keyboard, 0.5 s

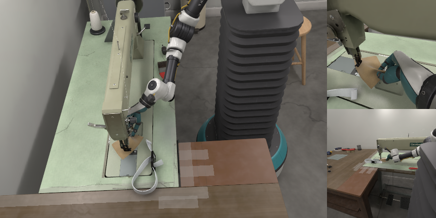R -211 1067 908, -10 81 -57, -99 -9 4, 0, tips 15 38 123, 16 54 125, 6 44 67, -10 41 60, -21 40 54. Camera 1081, -5 71 70, 100 7 0

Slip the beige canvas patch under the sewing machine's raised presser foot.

> a3 f5 s38 k2 e3 l5 thumb 0 0 1
